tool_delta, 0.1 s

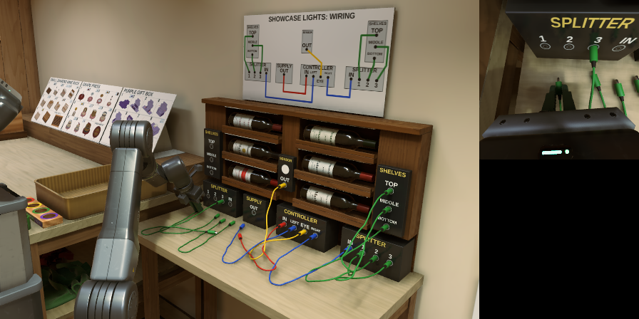R -153 609 1524, 31 85 43, 81 0 -59, 11. Base. Camera 1414, 0 26 97, 100 -1 0

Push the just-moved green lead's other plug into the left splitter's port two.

R517502475499500501489
